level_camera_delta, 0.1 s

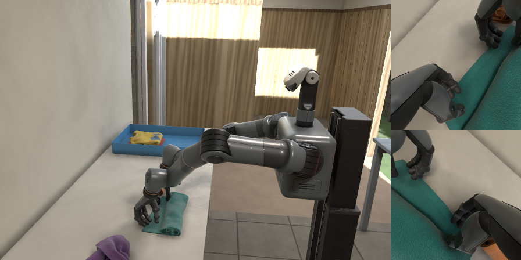R -127 781 1393, 31 95 -6, -95 30 -10, 23, tips 17 27 123, 25 67 124, 6 67 124, -14 68 121. L -156 781 1224, 31 95 -6, 85 -31 -43, 23, tips 17 -27 124, 25 -67 125, 6 -66 124, -14 -67 121. Base. Camera 1605, 1 30 95, 100 -3 0

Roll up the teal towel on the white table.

R504501500502500507510t500496500i500504501m500507501r500502500 L505501499502500506508t500502500i500495500m500494501r500498500 B500500500
